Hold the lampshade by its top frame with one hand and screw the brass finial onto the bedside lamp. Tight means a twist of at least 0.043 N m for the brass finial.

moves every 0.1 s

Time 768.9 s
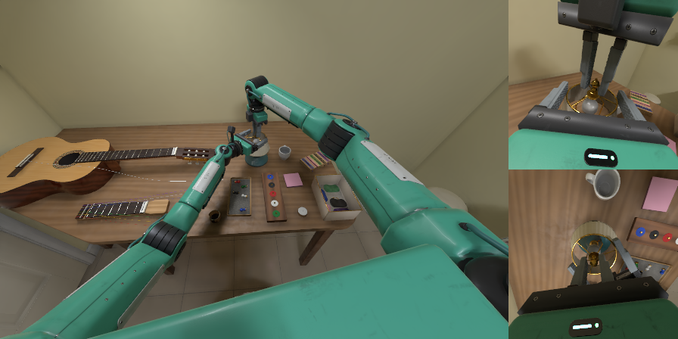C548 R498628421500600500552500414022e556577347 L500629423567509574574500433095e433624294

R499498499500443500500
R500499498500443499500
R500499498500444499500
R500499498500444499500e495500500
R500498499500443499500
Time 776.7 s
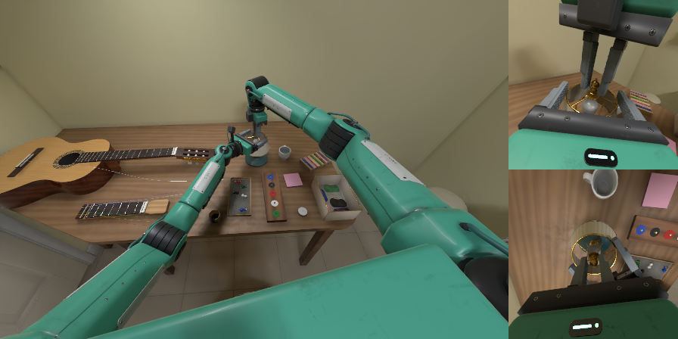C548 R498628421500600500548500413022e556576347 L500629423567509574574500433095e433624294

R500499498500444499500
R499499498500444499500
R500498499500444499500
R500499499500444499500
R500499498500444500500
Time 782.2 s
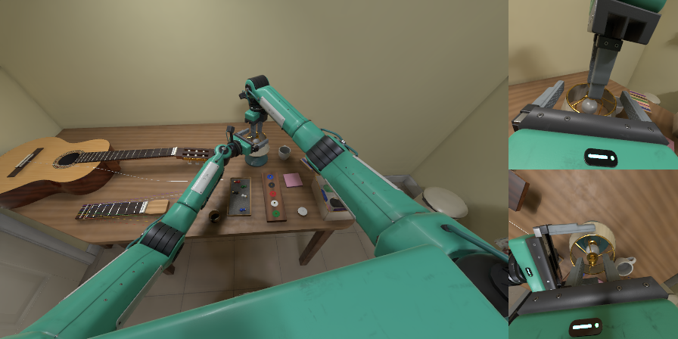C548 R498627420500600500557500582036e548588343 L499628422567509574574500433110e432624293

R502469494503487502500 L483482481
R508465491507484504500 L479481475e469510486
R514469487510483508500 L476483471e469512482
R517474485513483510500 L476485470e471512480
R518479483514484512500 L475488471e472511480
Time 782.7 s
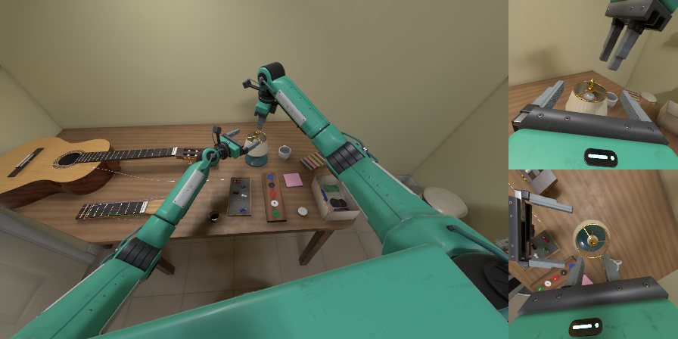C548 R503612416488598513535491593036e564592342 L489621411567509574574500433110e415630285

R517480483514485512500 L475488472e475510480
R514483485512487510500 L478490476
R510486488509490507500 L484492481
R505492493504495504500 L491496490
L497498496
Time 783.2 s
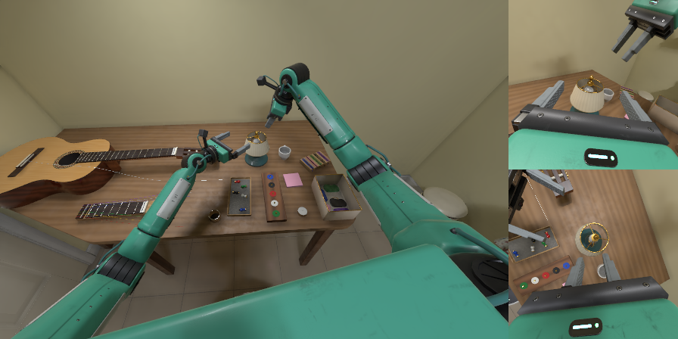C548 R510604410469591527518478596036e581600336 L479617401567509574574500433110e406634277

hold
hold
hold
hold
hold
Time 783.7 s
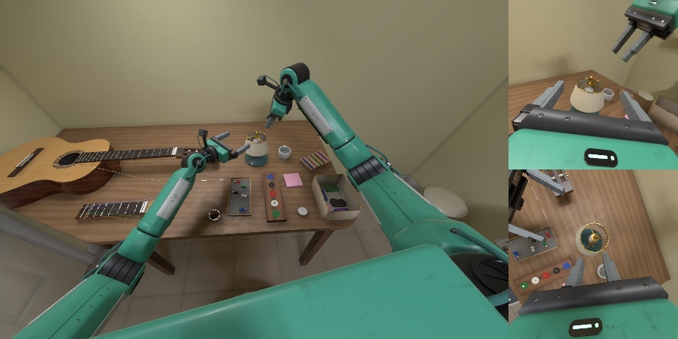C548 R510605410469591527519478596036e581600336 L479617400567509574574500433110e406634276

R500499499
hold
hold
hold
hold
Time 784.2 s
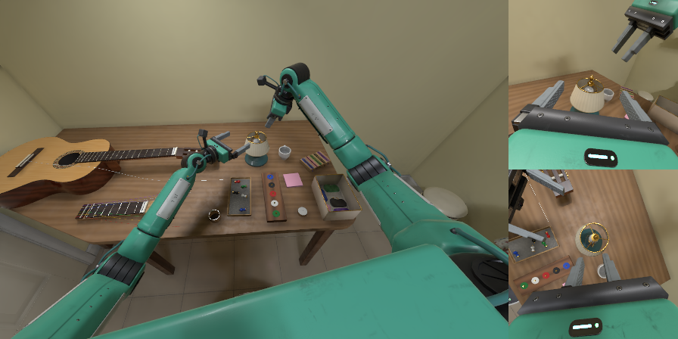C548 R510605410469591527519478596036e581600336 L479617400567509574574500433110e406634276

done
